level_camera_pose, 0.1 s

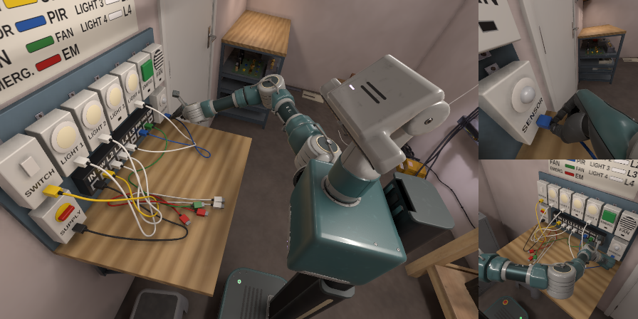R -221 672 913, -69 71 14, 20 0 98, 0, tips 15 38 125, 16 54 126, 7 44 69, -10 41 61, -21 40 56. Base. Camera 738, 11 71 70, 99 -15 0
R445668478431571514520500598000t500500500i500500500m500500500r500500500l500500500 B500500500

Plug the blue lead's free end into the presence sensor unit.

R443668478431571514520500598000t501509497i501492497
